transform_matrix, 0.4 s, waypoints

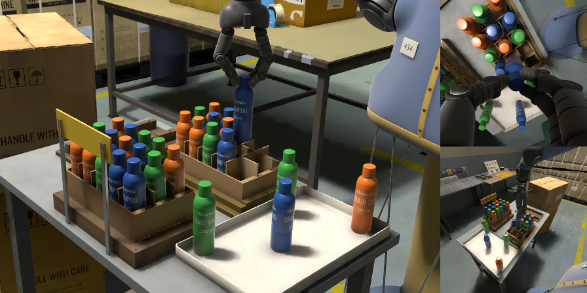R 622 -90 297, -2 1 -100, -93 36 2, 16, tips 0 -19 177, 15 20 178, -15 20 178. Base. Camera 1288 1063 706, -43 -81 -40, -89 46 3
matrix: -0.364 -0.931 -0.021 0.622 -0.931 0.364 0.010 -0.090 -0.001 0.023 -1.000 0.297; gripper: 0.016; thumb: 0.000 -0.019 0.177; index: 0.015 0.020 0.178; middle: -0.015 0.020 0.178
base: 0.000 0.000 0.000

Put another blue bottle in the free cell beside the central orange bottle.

matrix: -0.329 -0.944 -0.016 0.622 -0.944 0.329 0.007 -0.092 -0.001 0.018 -1.000 0.254; gripper: 0.001; thumb: 0.000 -0.011 0.174; index: 0.015 0.014 0.176; middle: -0.015 0.013 0.176
